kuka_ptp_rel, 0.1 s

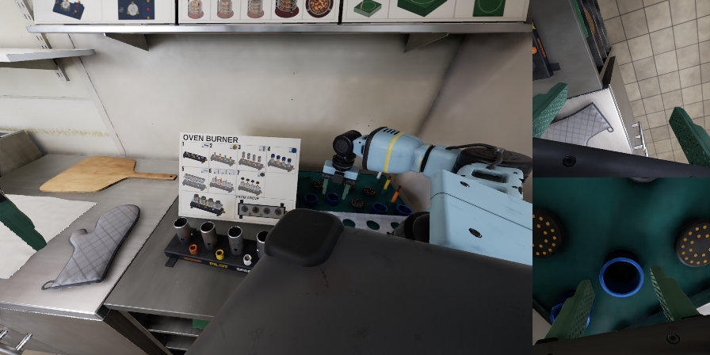R joints 117 112 -108 96 86 -81 -115, 230 -679 55, 0 0 -100, -99 -17 0, 62. L joints 143 16 -99 90 -57 91 -108, 431 31 340, 0 0 -100, 0 100 0, 110. Torso joints 470. Base. Head -55 36. Camera 122 -72 535, 46 -66 -59, -82 -57 0

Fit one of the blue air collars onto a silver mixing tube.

L: PTP_REL {A1 -0.02, A2 -0.03, A3 -0.01, A4 -0.06, A5 -0.01, A6 0.01, A7 -0.03}
